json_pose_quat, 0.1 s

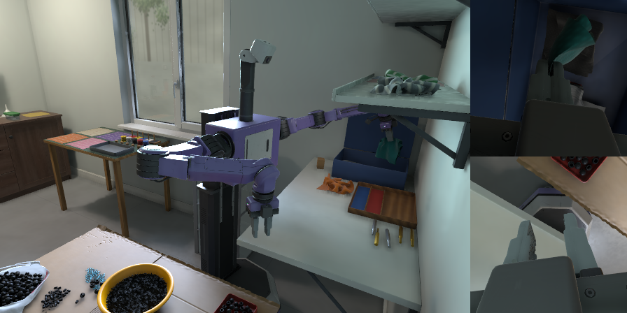R 380 -306 111, 0 0 -100, -54 -84 0, 33. L 477 736 244, 24 38 -89, 16 -92 -35, 3. Base. Camera 842 -967 651, -62 71 -33, 75 67 2
{"right": {"position": [0.380, -0.306, 0.111], "rotation": [0.002, -0.959, 0.283, -0.002], "gripper": 0.033}, "left": {"position": [0.477, 0.736, 0.244], "rotation": [0.190, -0.971, -0.056, -0.134], "gripper": 0.003}, "base": [0.000, 0.000, 0.000]}

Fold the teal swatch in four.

{"left": {"gripper": 0.005}}
